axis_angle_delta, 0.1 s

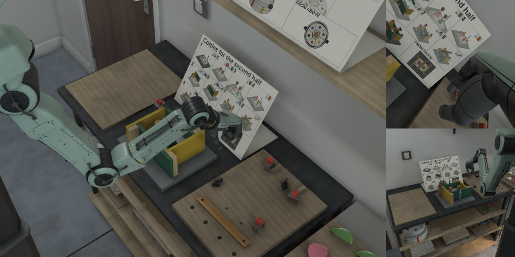R 595 -274 177, 2 -14 -99, 100 -5 3, 17, tips 19 31 149, 20 82 150, 8 52 89, -13 48 80. Camera -315 -942 1434, 51 46 -73, 67 -75 0

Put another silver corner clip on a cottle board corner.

position: 0.9 -5.2 0.1; rotation: -0.85 -0.07 0.52 2.9; gripper: 1.7; thumb: 0.0 0.0 0.0; index: -0.1 0.0 0.0; middle: 0.0 0.0 -0.1; ring: 0.0 0.0 0.0
